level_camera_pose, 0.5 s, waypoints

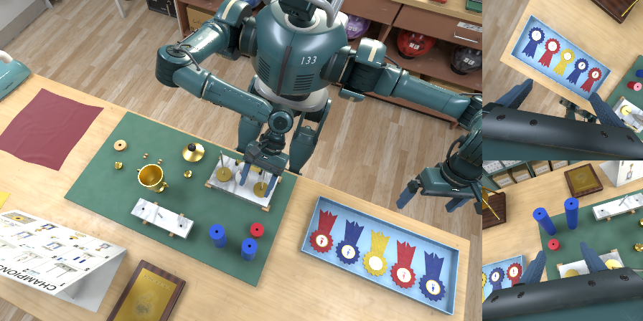R 44 772 302, -28 78 -56, -89 0 45, 66. L 456 689 223, -2 98 -21, -100 -1 7, 110. Base. Camera 984, 1 90 45, 100 -1 0
R511693326472578444411500545066 L614672306498598479400499507110 B500500500

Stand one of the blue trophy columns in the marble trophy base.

R506697298476581447409500541066
